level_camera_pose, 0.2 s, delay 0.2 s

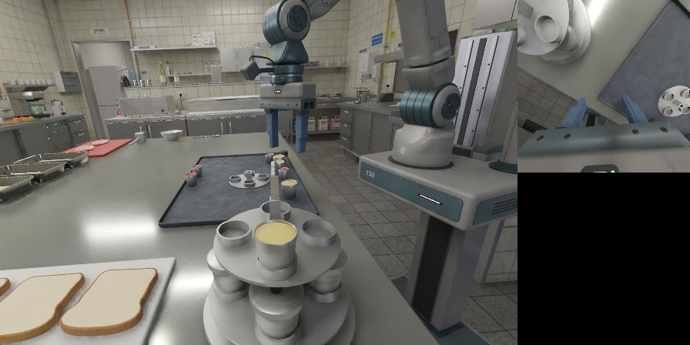R 54 122 518, 0 100 -1, -67 1 74, 64. Camera 1170, -2 33 94, 100 5 0
R513530379500600499433501574064

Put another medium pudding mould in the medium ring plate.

R517537403499600499434500575064
